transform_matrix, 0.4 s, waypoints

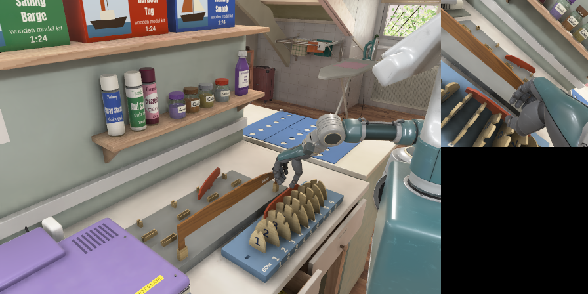R 360 -379 151, 1 3 -100, 99 -15 0, 23, tips 15 28 124, 21 66 125, 4 65 125, -13 67 122, -27 68 110. Base. Camera 145 503 686, 41 -81 -42, -89 -45 0
matrix: 0.151 0.988 0.008 0.360 0.988 -0.151 0.034 -0.379 0.035 0.003 -0.999 0.151; gripper: 0.023; thumb: 0.015 0.028 0.124; index: 0.021 0.066 0.125; middle: 0.004 0.065 0.125; ring: -0.013 0.067 0.122; little: -0.027 0.068 0.110
base: 0.000 0.000 0.000

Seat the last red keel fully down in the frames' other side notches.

matrix: 0.076 0.997 0.017 0.407 0.996 -0.076 0.038 -0.389 0.039 0.014 -0.999 0.181; thumb: 0.015 0.028 0.125; middle: 0.004 0.066 0.125; little: -0.027 0.069 0.110
